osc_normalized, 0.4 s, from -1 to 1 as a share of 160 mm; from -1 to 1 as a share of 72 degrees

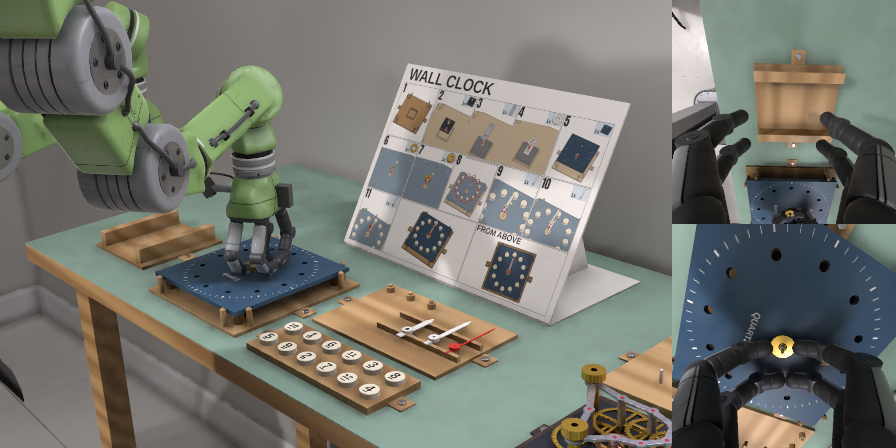R 458 29 24, 0 0 -100, 88 47 0, 18, tips 19 -18 131, 18 16 131, -18 8 127, -18 -7 127. L 426 306 93, 0 0 -100, 100 0 0, 80, tips 18 48 147, 18 -48 147, -18 -48 146, -18 48 146. Base. Camera -297 -1075 588, 59 73 -35, 76 -64 -6

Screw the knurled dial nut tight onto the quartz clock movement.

[-0.020, -0.006, -0.002, 0.000, 0.000, -0.168, 0.95, 0.000, -0.006, 0.003, 0.000, 0.012, 0.006, 0.000, 0.009, 0.004, 0.000, -0.007, 0.003, 0.000, 0.000, 0.000, 0.000, 0.000, 0.000, -0.27, 0.000, 0.000, 0.000, 0.000, 0.000, 0.000, 0.000, 0.000, 0.000, 0.000, 0.000, 0.000, 0.000, 0.000, 0.000]
